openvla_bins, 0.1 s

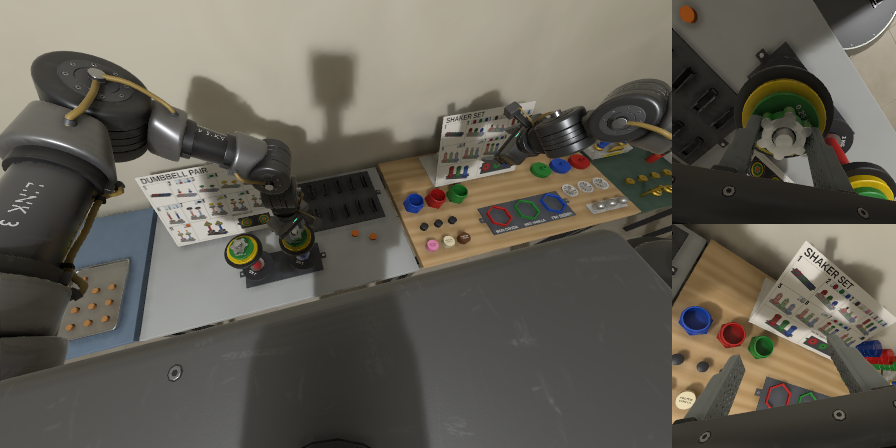R 462 -224 637, 9 -23 97, 55 -80 -24, 84. L -126 27 686, 0 47 88, -63 69 -37, 46. Base. Head -14 62. Camera 861, 0 -47 -88

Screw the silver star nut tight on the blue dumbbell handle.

128 128 128 128 128 128 195 128 127 127 128 129 131 83 128 128 128 128 128
